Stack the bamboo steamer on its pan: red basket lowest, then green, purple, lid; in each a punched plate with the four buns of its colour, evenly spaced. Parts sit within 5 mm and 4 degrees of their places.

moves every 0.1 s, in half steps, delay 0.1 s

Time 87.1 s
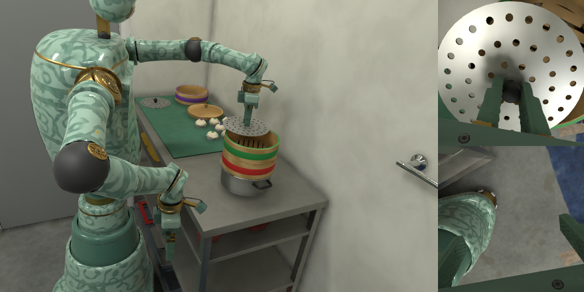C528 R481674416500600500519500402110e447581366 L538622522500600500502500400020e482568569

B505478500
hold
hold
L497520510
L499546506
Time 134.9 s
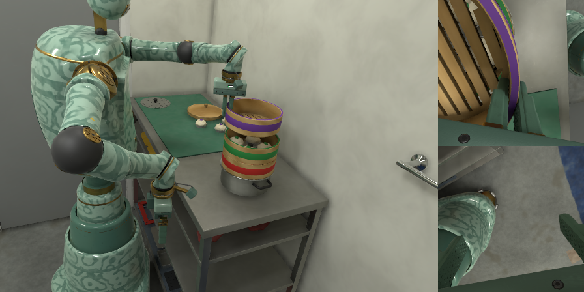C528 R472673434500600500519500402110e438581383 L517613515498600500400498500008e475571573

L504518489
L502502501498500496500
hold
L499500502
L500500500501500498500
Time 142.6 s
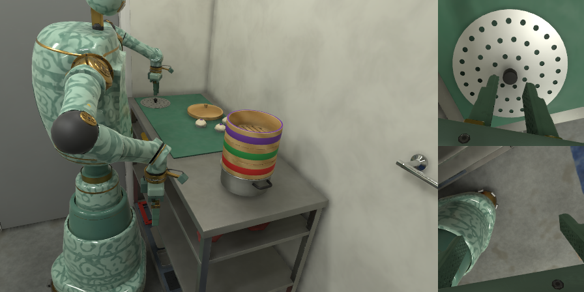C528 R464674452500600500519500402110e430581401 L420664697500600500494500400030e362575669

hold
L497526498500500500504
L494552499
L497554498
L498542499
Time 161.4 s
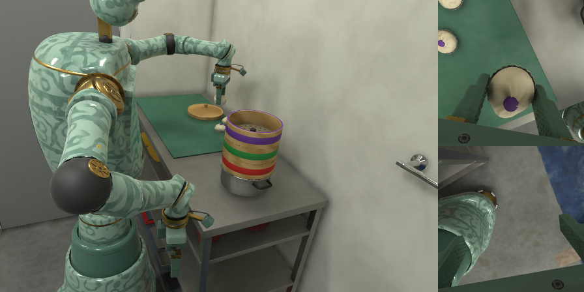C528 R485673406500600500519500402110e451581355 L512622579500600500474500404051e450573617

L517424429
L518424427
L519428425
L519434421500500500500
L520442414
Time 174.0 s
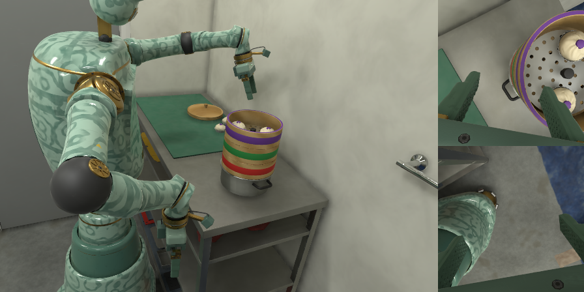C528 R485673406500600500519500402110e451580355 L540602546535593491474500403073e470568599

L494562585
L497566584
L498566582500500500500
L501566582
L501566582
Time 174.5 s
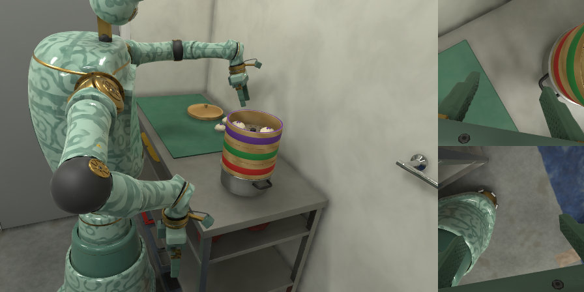C528 R485673406500600500519500402110e451580355 L538619570534594490473500404073e458580611

L499566581
L499566581
L501566582
L501564582
L499566581
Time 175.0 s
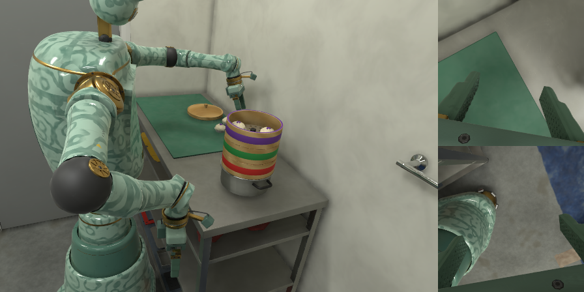C528 R485673406500600500519500402110e451580355 L537638593533594490473499404073e449589616

L499566581
L501564582
L501564582
L501562577
L501554566
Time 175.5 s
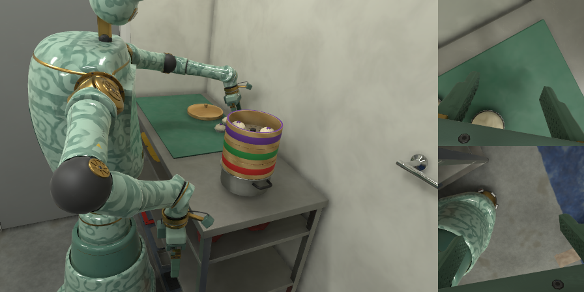C528 R485673406500600500519500402110e451580355 L537657616533594490473499404073e447596615

L501532538
L501508510
hold
hold
L500500500
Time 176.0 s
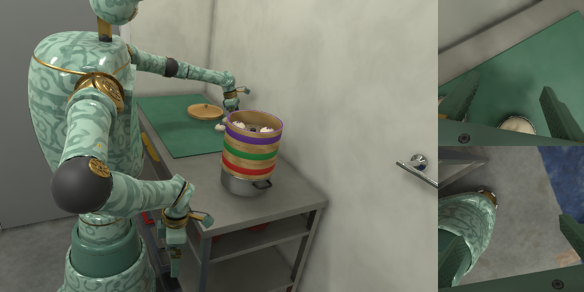C528 R485673406500600500519500402110e451580355 L537664625534594490473499404073e449599613

hold
B499503500
B498511500
B495522500
B493531500
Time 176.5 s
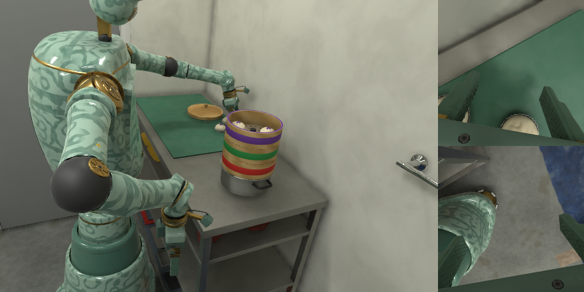C528 R484674409500600500519500402110e450580357 L536664627534594490474500404073e448599615

B492536501
B492537501
B493535500
B494529500
B496519500
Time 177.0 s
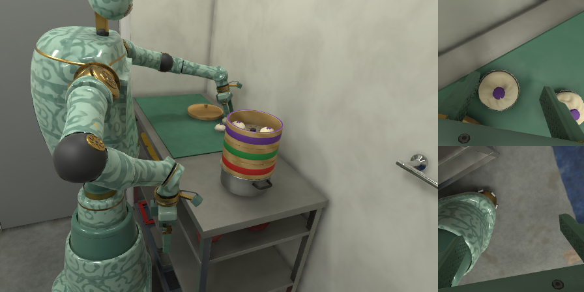C528 R476673428500600500519500402110e443580375 L527664646534594490474499404073e441599633

hold
hold
hold
hold
hold
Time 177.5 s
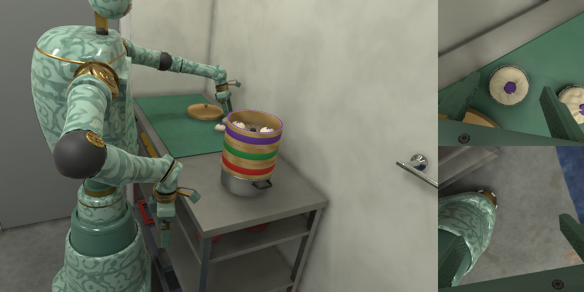C528 R475674430500600500519500402110e441581380 L526664649534594490474499404073e439599637

hold
hold
L499526495
L498552492
L500556496
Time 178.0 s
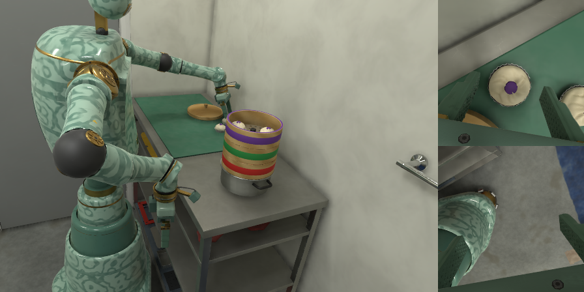C528 R475674430500600500519500402110e441580380 L526669648534594490474499404073e439600637

L500546500501500498500
L499524497
L498506499
hold
hold
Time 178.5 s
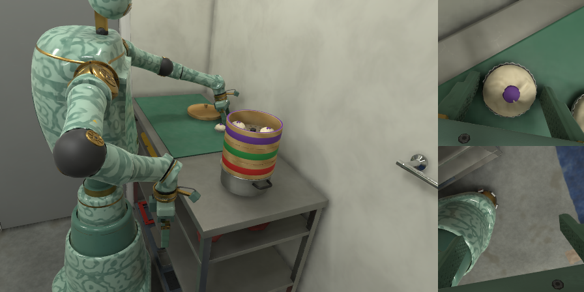C528 R475673430500600500519500402110e441580380 L526677648534594490473500404073e441605634

L500498500500500500477
hold
hold
hold
L500494496
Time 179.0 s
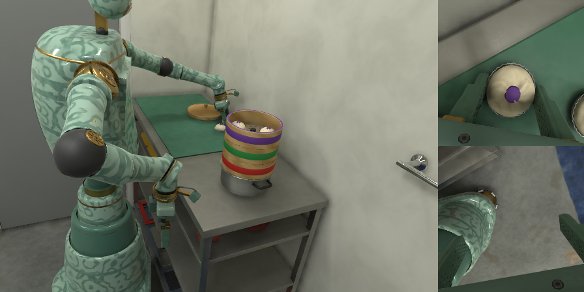C528 R475673430500600500519500402110e441580380 L526677648534594491473500404053e441605634

L501464482500506500500
L500434465500512500500
L497426442500520500500
L497428422500528500500
L500434414500532500500
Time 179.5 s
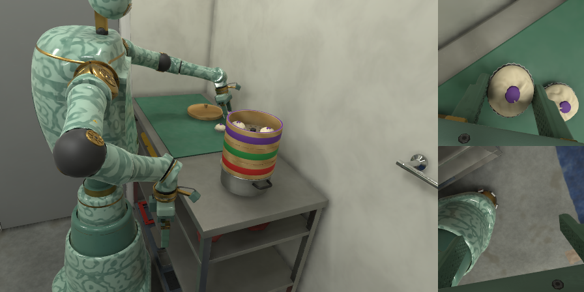C528 R475673430500600500519500402110e441580380 L526663638533593487462500407051e438601637

L499436411499532502500
L497436410499532502500e514474499
L499436411500532500500
L499436411500532500500
L497438410499532502500
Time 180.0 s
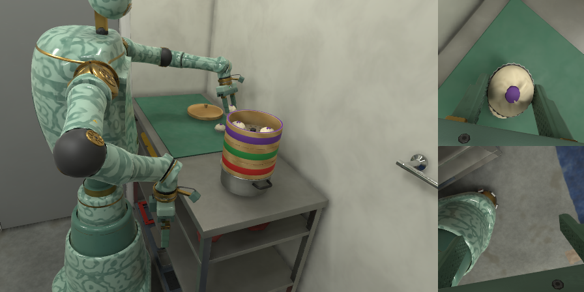C528 R475673430500600500519500402110e441580380 L527646614528593478437501423051e440594638

L497438410499532502500
L499436411500532500500
L499436411502532501500
L499438411502532501500
L498438413500532500500
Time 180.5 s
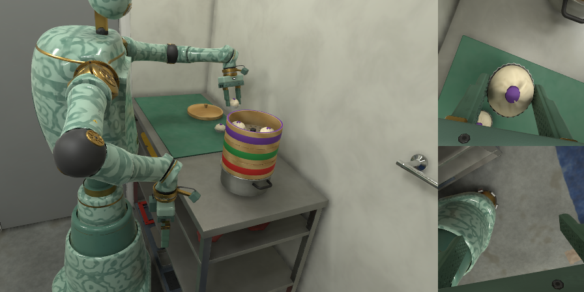C528 R475673430500600500519500402110e441580380 L527628589519594471416501445051e449588633

L496438412499532502500
L497440410499532502500
L498446408500532500500
L499456404500534500500
L498464401500536500500
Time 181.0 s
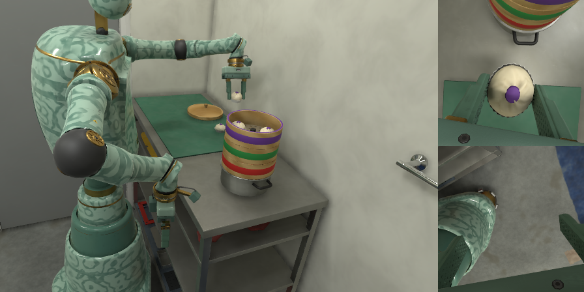C528 R475673430500600500519500402110e441580380 L528612564509594466403500474051e462580621

L498472401500536500500
L498480401500536500500
L498490401498536499500
L498494401498534499500
L498496408501532498500
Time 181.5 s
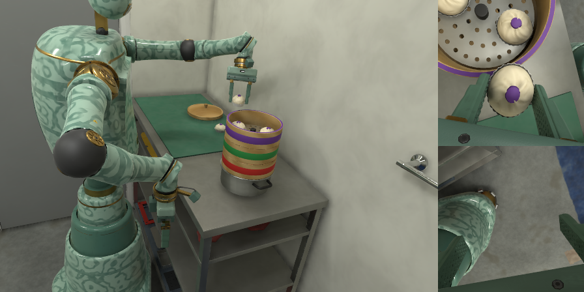C528 R475674430500600500519500402110e441580380 L528607536496593465400500509051e473575599

L499498418501530498500
L498500452500518500500
L499500486
hold
hold
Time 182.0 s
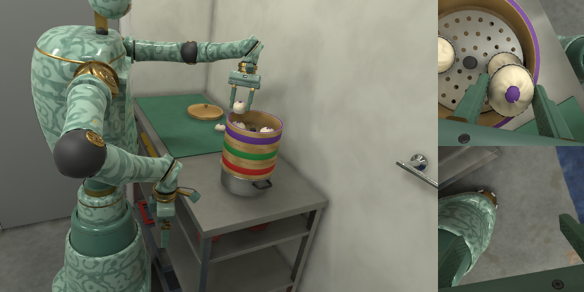C528 R475674430500600500519500402110e441580380 L528607522490594466404499527051e477573582

hold
hold
B501497500
B503487500
B506474500
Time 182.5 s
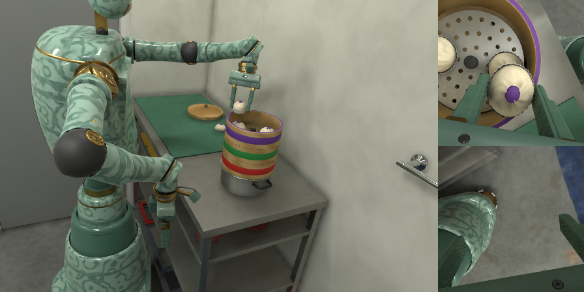C528 R475673430500600500519500402110e441580379 L528607522490594466404500526051e477573581

B508464500
B509460499
B508462499
B507469500
B504481500
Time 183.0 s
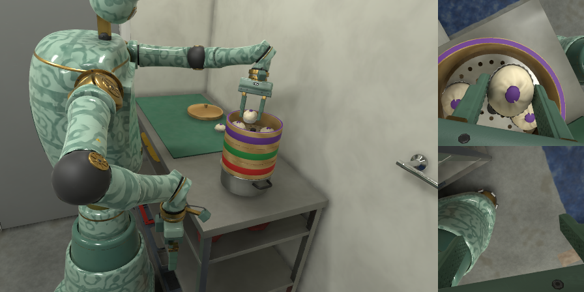C528 R483674410500600500519500402110e448580362 L536607502490594466404499527051e485574564

hold
hold
hold
hold
hold
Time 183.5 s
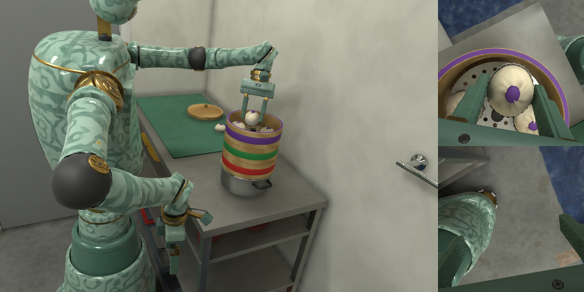C528 R484673408500600500519500402110e450580357 L537607500490594466404500527051e486573559

hold
hold
hold
hold
hold
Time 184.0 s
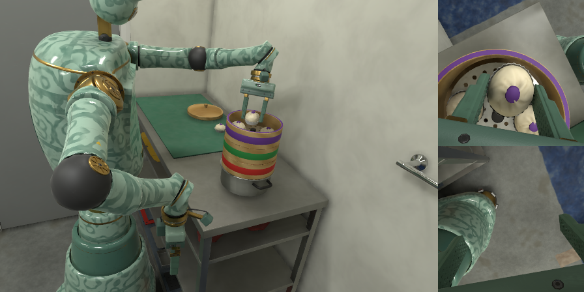C528 R484673408500600500519500402110e450580357 L537607499490594466404500527051e487573559

hold
hold
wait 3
L503530499
L504560498
L504568498498500499500
